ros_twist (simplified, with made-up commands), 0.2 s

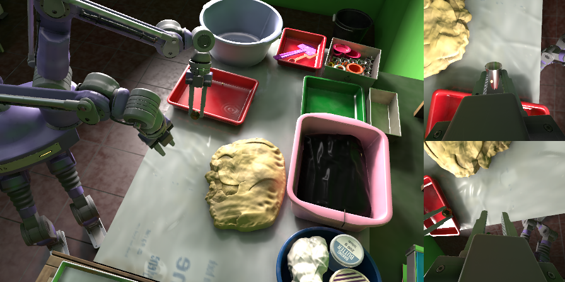R 365 386 161, -17 27 -95, 29 -91 -31, 27. L 230 553 90, 36 -27 -89, -59 -80 0, 25. Camera 933 169 965, -52 33 -79, 49 87 5

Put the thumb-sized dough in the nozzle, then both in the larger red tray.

right_twist: {linear: {x: 0.000, y: 0.000, z: 0.000}, angular: {x: 0.00, y: 0.00, z: 0.00}}
right_gripper: {position: 0.027}
left_twist: {linear: {x: -0.145, y: 0.180, z: 0.003}, angular: {x: 0.40, y: 0.57, z: 0.04}}
left_gripper: {position: 0.017}
